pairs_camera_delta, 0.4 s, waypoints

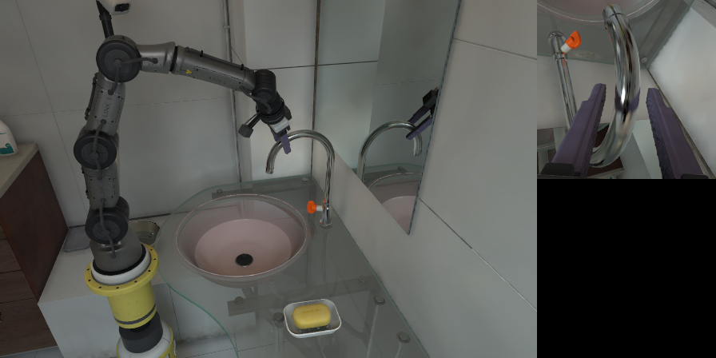R 38 -98 1005, 20 43 88, -53 -71 47, 40. Camera 1516, -2 -86 -50

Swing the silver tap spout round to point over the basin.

position x=-1 y=+0 z=-4 rotation rx=+0.1 ry=+0.2 rz=+0.9 grip=+10
